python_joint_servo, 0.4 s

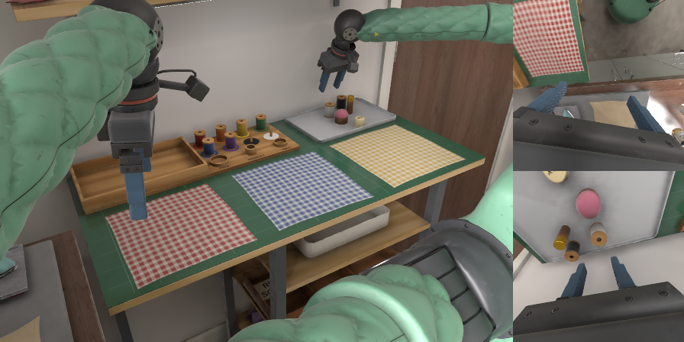R joints 112 47 -105 100 -93 75 -126, 869 -247 98, 37 0 -93, 2 100 0, 45. L joints 36 120 -7 135 126 -95 105, 378 469 253, 3 7 -100, -94 34 0, 110. Torso joints 514. Base. Camera -142 564 574, 75 -40 -52, -49 -87 -4
right.servo_j([1.947, 0.817, -1.833, 1.740, -1.623, 1.312, -2.193])
right.gripper.move(0.045)
left.servo_j([0.633, 2.101, -0.114, 2.353, 2.197, -1.659, 1.824])
left.gripper.move(0.110)
torso.move(0.514)
base.move(0.000, 0.000, 0.000)

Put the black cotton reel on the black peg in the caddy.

right.servo_j([1.923, 0.881, -1.847, 1.714, -1.627, 1.285, -2.279])
left.servo_j([0.631, 2.101, -0.113, 2.351, 2.196, -1.660, 1.823])
torso.move(0.513)
